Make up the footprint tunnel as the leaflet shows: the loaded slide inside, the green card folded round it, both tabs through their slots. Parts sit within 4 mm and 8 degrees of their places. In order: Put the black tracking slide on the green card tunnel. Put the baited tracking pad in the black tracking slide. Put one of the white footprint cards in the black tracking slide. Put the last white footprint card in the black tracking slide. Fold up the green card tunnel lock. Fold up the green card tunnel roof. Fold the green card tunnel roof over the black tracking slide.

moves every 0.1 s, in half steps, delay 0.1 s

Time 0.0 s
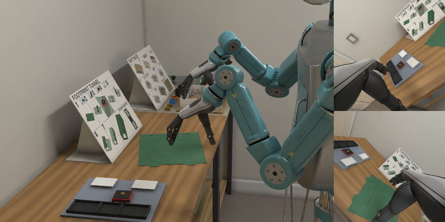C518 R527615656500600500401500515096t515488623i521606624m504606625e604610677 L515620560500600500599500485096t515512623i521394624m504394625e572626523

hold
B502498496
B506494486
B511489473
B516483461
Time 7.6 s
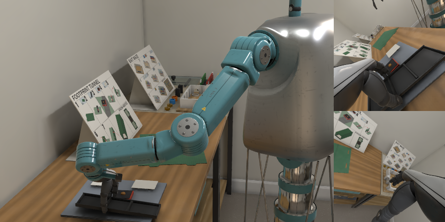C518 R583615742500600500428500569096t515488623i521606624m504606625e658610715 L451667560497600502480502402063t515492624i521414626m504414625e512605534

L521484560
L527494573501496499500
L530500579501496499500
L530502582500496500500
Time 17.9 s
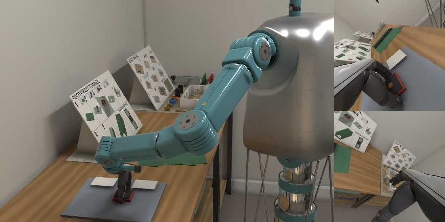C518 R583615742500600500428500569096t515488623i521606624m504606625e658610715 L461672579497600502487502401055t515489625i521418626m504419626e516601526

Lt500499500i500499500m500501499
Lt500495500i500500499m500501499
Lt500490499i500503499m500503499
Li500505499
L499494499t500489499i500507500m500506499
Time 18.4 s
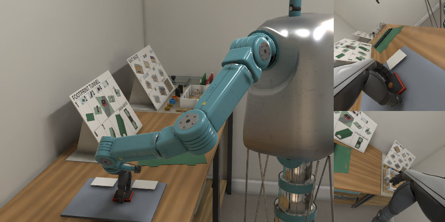C518 R583615742500600500428500569096t515488623i521606624m504606625e658610715 L461672579497600502487502401055t515488625i521419625m504419625e516601526

L499482499
L501470504
L504464513
L510466529500498500500
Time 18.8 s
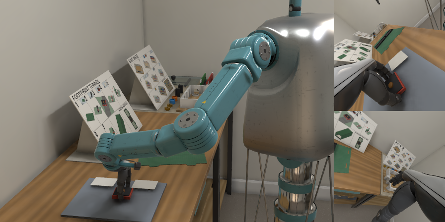C518 R583615742500600500428500569096t515488623i521606624m504606625e658610715 L460669579497600502487502401054t515488625i521419626m504419625e515599525

L517478550
L524492567500498500500
L526498577e490506512
L528500580503496500500
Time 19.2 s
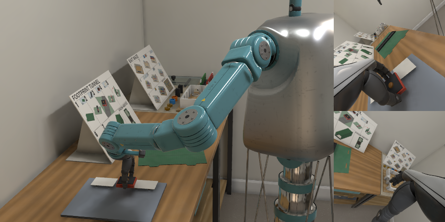C518 R583615742500600500428500569096t515488623i521606624m504606625e658610715 L464664589497600502488501401054t515488625i521419626m504419625e515598524

L527498582
L527498582500496500500
L528500580500496500500
L530500582
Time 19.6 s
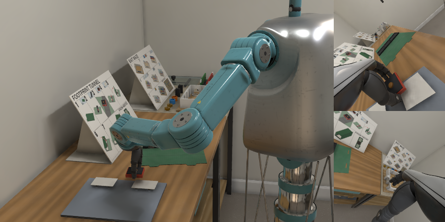C518 R583615742500600500428500569096t515488623i521606624m504606625e658610715 L470664608497600502491501400054t515488625i521419626m504419625e512603531

L530500582503498500500
L527500582500496500500
L528500580500496500500
L528498580
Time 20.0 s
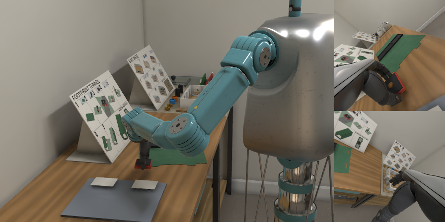C518 R583615742500600500428500569096t515488623i521606624m504606625e658610715 L476664623497600502493502400054t515488625i521419626m504419625e510608539

L528500580503498500500
L527500582500496500500
L527500582500496500500
L528500580500496500500
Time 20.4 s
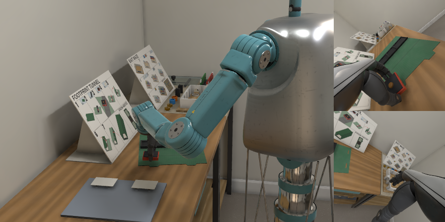C518 R583615742500600500428500569096t515488623i521606624m504606625e658610715 L482664641497600502496502400054t515488625i521419626m504419625e510615552

L528500580
L528500580501496501500
L530500582
L530500582500498500500
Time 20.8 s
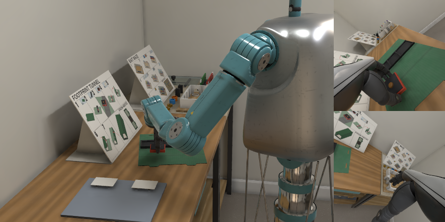C518 R583615742500600500428500569096t515488623i521606624m504606625e658610715 L488664658497600502498502400054t515488625i521419626m504419625e511620566

L528498580500496500500
L528500580
L528500580
L526500577501496501500
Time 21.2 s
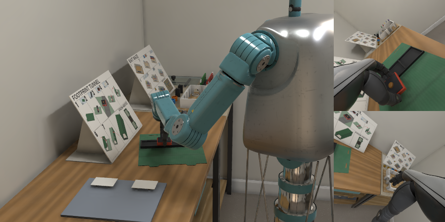C518 R583615742500600500428500569096t515488623i521606624m504606625e658610715 L494664676497600502501502400054t515488625i521419626m504419625e514621582

L524502570
L521508552501498499500
L509512527
L501514507
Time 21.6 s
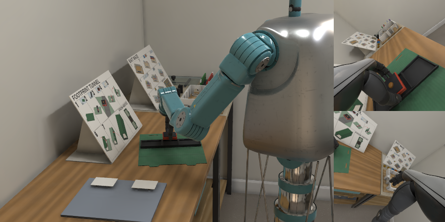C518 R583615743500600500428500569096t515488623i521606624m504606625e658610715 L499665690497600502503502400054t515488625i521419626m504419625e517620596

hold
hold
hold
hold
hold
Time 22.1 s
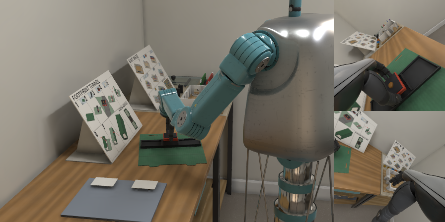C518 R583615742500600500428500569096t515488623i521606624m504606625e658610715 L499667691497600502503502400054t515488625i521419626m504419625e518620597

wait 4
L499508499499498501500
L499516499
L500518500
L500516500
